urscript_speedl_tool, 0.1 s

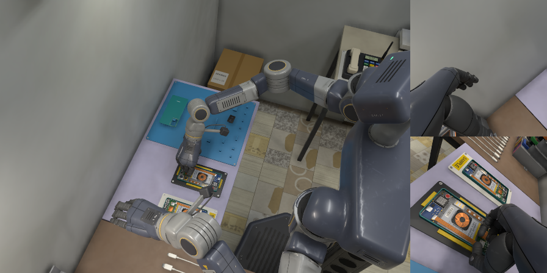R 3 1191 641, 5 100 6, -32 7 -94, 3, tips 17 34 106, 18 60 108, 7 44 74, -10 41 65, -22 40 59. L -119 872 319, -23 97 12, 85 26 -46, 96, tips 15 12 123, 21 -106 124, 4 -106 125, -12 -107 122, -28 -104 102. Base. Camera 2029, 3 84 55, 100 -4 0

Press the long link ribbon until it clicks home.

speedl(in_tool([0.044, -0.006, -0.071, -0.01, 0.18, 0.81]), a=5) # right
rq_move(224) # right
set_thumb([-0.005, -0.060, 0.005]) # right
set_index([-0.010, 0.065, 0.000]) # right
set_middle([0.000, 0.000, 0.000]) # right
set_ring([0.000, 0.000, 0.000]) # right
set_little([0.000, 0.000, 0.000]) # right
speedl(in_tool([0.000, 0.000, 0.000, 0.00, 0.00, 0.00]), a=5) # left
rq_move(0) # left
set_thumb([0.000, 0.000, 0.000]) # left
set_index([0.000, 0.000, 0.000]) # left
set_middle([0.000, 0.000, 0.000]) # left
set_ring([0.000, 0.000, 0.000]) # left
set_little([0.000, 0.000, 0.000]) # left
set_base([0.000, 0.000, 0.00])
